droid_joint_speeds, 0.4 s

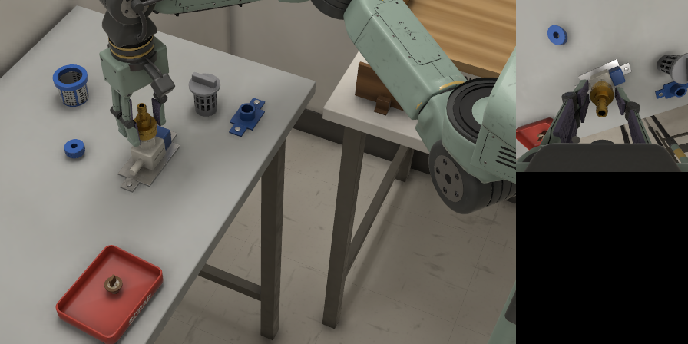R joints 34 105 -76 94 -74 103 -98, 719 129 938, 0 0 -100, -33 -94 0, 44. Torso joints 576. Camera 107 800 1820, 34 -57 -75, -86 -52 0

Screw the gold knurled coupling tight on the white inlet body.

[0.04, 0.12, -0.10, 0.01, 0.10, -0.12, -0.54, 1.00, 0.000]
